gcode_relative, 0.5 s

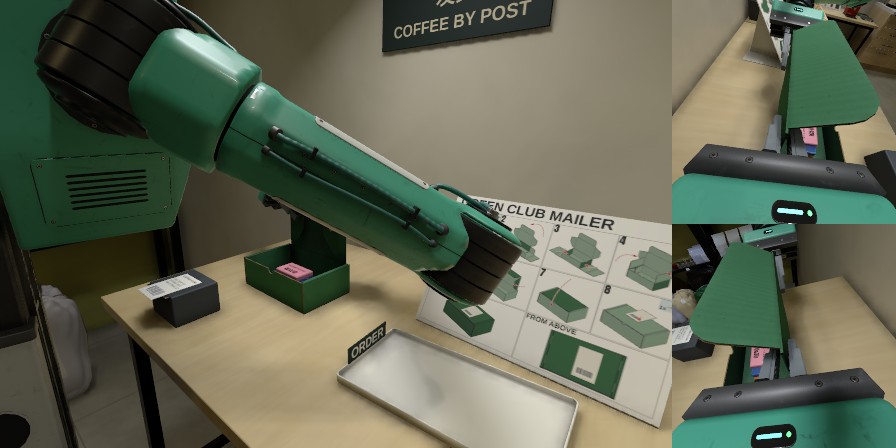R 538 79 176, -16 85 -50, 99 17 -2, 13. L 512 229 178, 13 -85 -50, -99 -16 2, 9. Base. Camera 16 -663 436, 55 79 -27, 82 -58 -1

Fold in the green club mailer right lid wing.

T1 G91 G1 X3.5 Y-63.7 Z29.4 A-0.8 B-0.1 C0.1 S46.1
T2 G91 G1 X-17.5 Y64.9 Z25.2 A0.6 B-0.1 C0.0 S26.0
